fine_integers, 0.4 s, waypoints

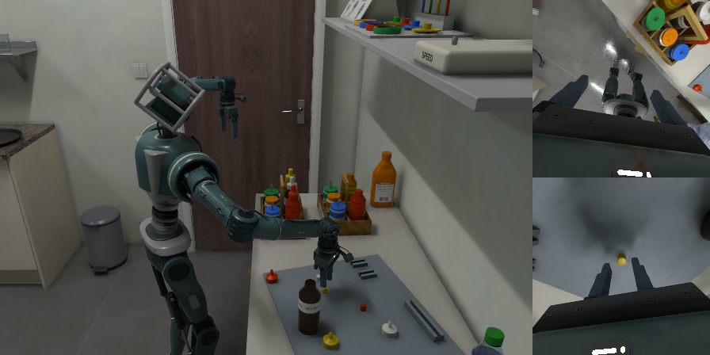R 368 -582 63, 0 -1 -100, -87 -49 0, 36. L 334 114 415, 0 0 -100, 0 -100 0, 110. Base. Camera -379 -1514 982, 44 80 -41, 87 -49 -1
36831,-58206,6326,27067,-15807,141,3607,33374,11408,41483,31410,1,2,11000,0,0,0

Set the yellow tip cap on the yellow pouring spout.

36698,-57923,4666,26461,-16965,-34,3607,33372,11403,41484,31411,0,1,11000,16,12,4
